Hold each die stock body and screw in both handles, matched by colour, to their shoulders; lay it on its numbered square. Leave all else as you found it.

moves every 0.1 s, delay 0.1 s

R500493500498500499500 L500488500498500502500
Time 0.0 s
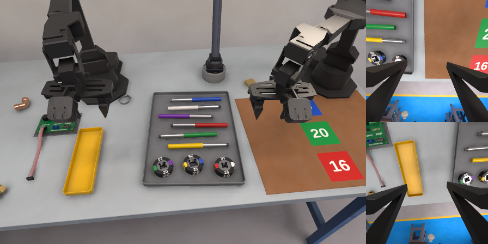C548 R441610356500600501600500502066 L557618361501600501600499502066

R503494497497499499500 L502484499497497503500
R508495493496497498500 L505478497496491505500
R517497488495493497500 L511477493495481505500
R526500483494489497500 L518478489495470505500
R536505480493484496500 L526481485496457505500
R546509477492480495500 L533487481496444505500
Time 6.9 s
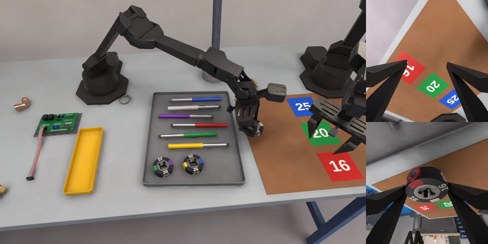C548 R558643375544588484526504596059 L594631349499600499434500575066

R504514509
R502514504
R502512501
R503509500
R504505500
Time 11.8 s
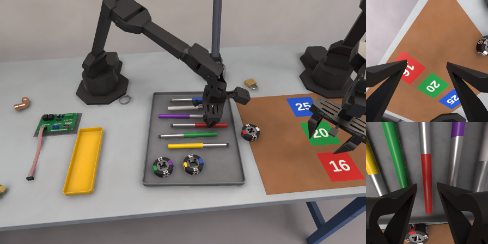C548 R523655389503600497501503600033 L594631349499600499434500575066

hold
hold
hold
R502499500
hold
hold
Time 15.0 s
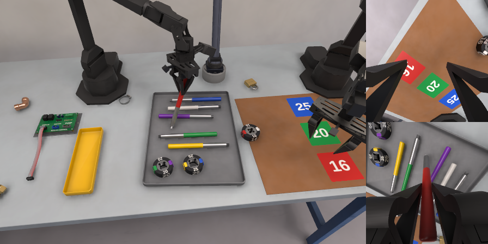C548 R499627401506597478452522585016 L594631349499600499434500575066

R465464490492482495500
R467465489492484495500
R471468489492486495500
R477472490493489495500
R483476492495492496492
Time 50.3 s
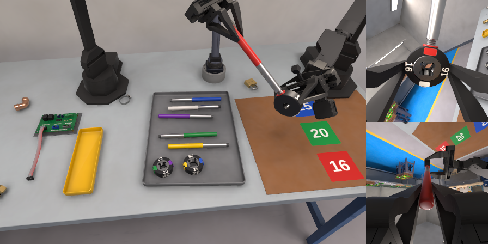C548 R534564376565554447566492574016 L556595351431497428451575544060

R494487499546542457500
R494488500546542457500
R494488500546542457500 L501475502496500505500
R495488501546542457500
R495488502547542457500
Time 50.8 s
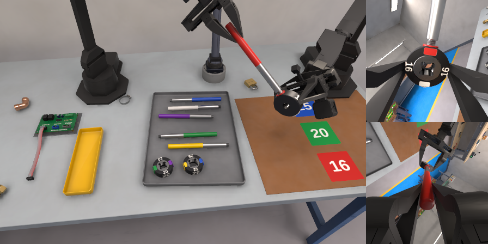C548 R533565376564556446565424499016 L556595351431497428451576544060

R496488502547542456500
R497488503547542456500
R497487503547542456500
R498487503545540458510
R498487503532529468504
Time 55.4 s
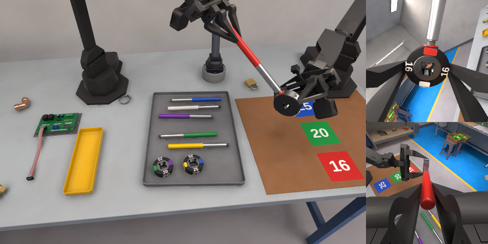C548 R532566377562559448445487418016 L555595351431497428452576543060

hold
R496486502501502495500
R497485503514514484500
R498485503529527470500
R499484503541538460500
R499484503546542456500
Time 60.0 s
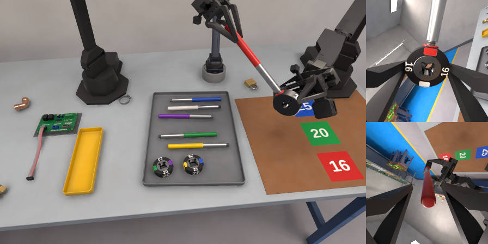C548 R534564377565556449531542585048 L555595352431497428452576543060

R495488503451458538500
R495489504451457539500
R495489503451457539500
R494489503450457539500
R494488502450457539500
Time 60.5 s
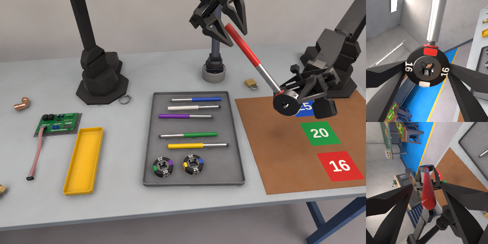C548 R533565377565557450452582532048 L555595352431497428452576543060

R494488501450457539500
R493489501450457540500
R493488501450457540485
R494488500449456540500
R494487500452458538500
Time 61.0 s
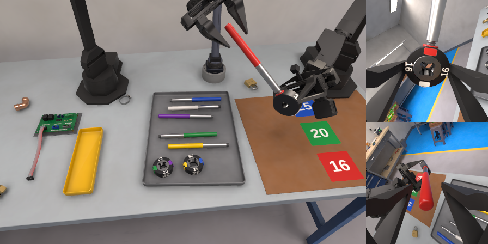C548 R533566377563559449424533444044 L555595352431497428452576543060

R495487501465470526500
R495487501480483514500
hold
hold
hold
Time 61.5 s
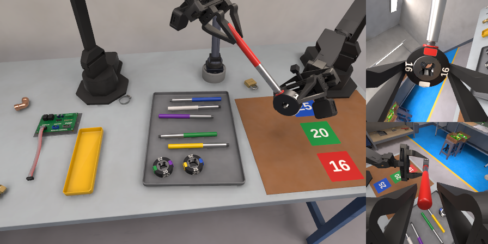C548 R532566377562559448445486418033 L555595352431497428452576543060

hold
R496486502498500497467
hold
hold
R496487502
hold
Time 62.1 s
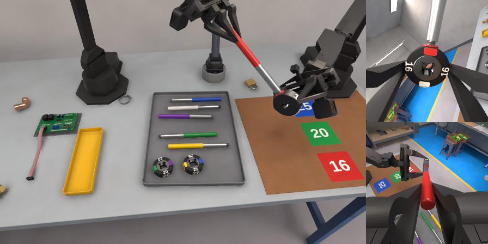C548 R532566377562559448445486418016 L555595352431497428452576543060

hold
R496486502507507490500
R497485503521520477500
R497484503535533465500
R498483503543540458500
R497483502545542457500
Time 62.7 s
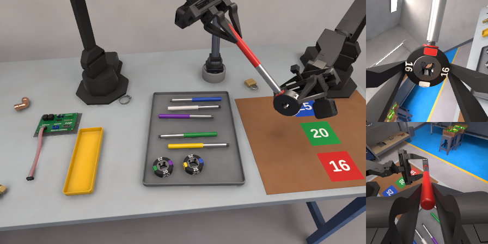C548 R533566377563559449431511428016 L555595352431497428452576543060

R497483502546543456500
R497482501546543456500
R497482500545543456500
R496482500545543456500
R496481499545543456500
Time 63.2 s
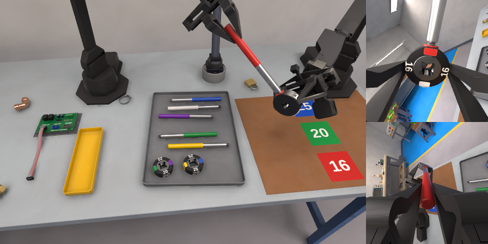C548 R533566378564558450436576506016 L555595352431497428452576543060

R496482499545543456500
R496482499545543456500
R496482499545542456500
R495482499544542456500
R495482499544542456500
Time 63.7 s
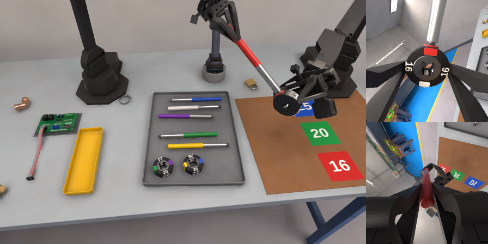C548 R533565377564557449507563578016 L555595352431497428452576543060

R494484499545543457500
R493484499545543457500
R493485499545543457500
R493485499544543457500
R493485499544543457500
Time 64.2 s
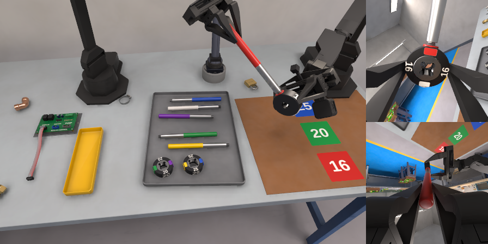C548 R533565377564557448571484569016 L555595352431497428452576543060

R492485499544543457500
R492486499545543457500
R492487500546544457500
R493487501546544457500
R493487501546544457500
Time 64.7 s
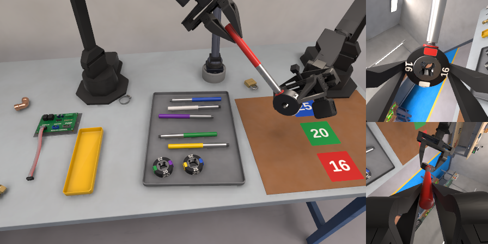C548 R533565376563557447562422490016 L555595352431497428451576543060

R494487501546544457500
R495486502546543456500
R495486502546543456500
R496485502538536462510
R496485502524523475504
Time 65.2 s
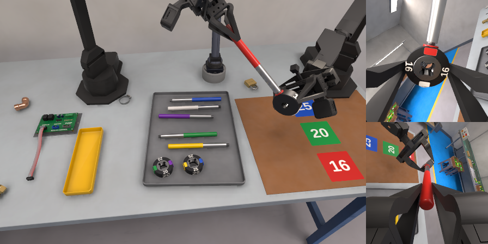C548 R532566377562559448489441420016 L555595352431497428452576543060

R496484501502504494504
R496483500479483513500
R496482499462468527526
R496482499453460535500
R496482499451458537500
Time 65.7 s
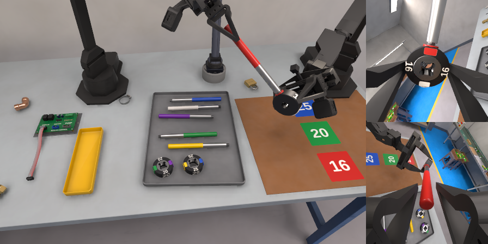C548 R532566377562559448485444419034 L555595352431497428452576543060

R496482499450458538500
R497482500450457538500
R497482500450457538500
R498482501451457538500
R498483502452458537500
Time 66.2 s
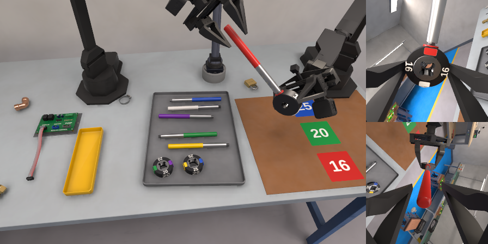C548 R532565376562557446560421485048 L555595352431497428452576543060

R498483503452458537500
R499483503451458537500
R499483503451458537500
R499484504451457537500
R498485505452457537500
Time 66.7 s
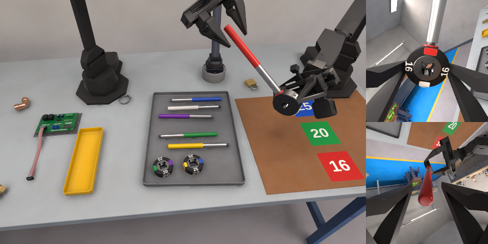C548 R533565376563556447573481566048 L555595352431497428452576543060

R497486505453458538500
R496487504453458538500
R496487504453458538500
R496487504452457537500
R496487504452458537500
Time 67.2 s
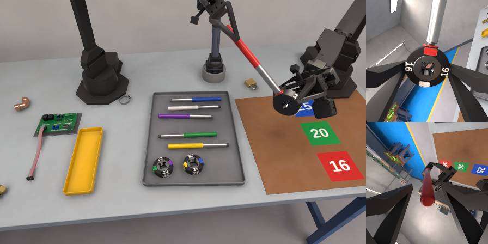C548 R533565377564557448511560580048 L555595352431497428452576543060

R495487503452458537500
R495488503452458538500
R494489503452457538500
R494488502452457539500
R494488502451457539500
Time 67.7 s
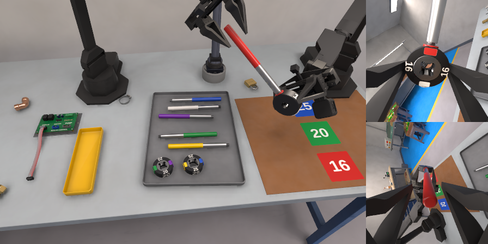C548 R533565377564558449438578511048 L555595352431497428452576543060

R493488501451457539500
R494487500451457538485
R494487500451457539500
R494487500459464532500
R494487500473477520500
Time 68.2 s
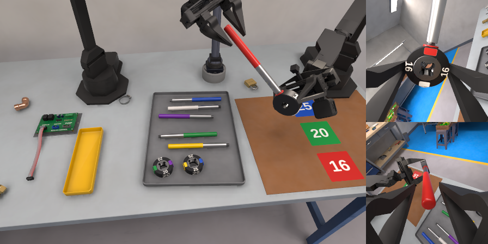C548 R532566377563559449429515431036 L555595352431497428452576543060

hold
hold
hold
hold
R494487502499500498500
R494488503499500498467
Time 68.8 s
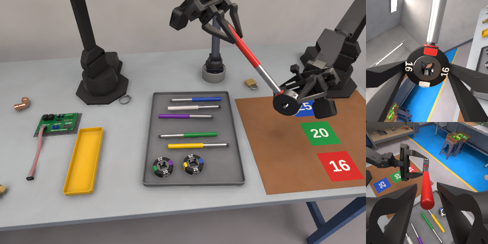C548 R532566377562559448445486418033 L555595352431497428452576543060

hold
R494487503499500498500
hold
hold
hold
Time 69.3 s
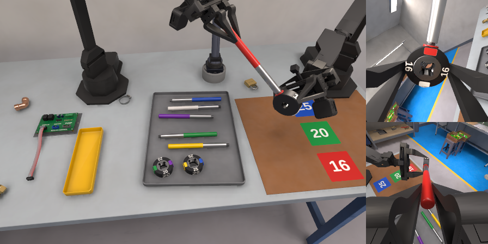C548 R532566377562560449445486418016 L555595352431497428452577543060

R495486502501503495500
R496485503514514484500
R497484503529528471500
R498484503540538461500
R498483503545543456500
R498482502546545455500
